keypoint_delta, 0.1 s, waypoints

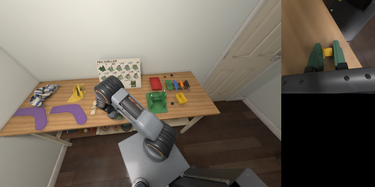R -166 732 341, 62 77 -18, -27 0 -96, 23. Base. Camera 756, 0 78 63, 100 0 0

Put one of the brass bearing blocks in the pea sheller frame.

R507481500494500481506500523 B500500500
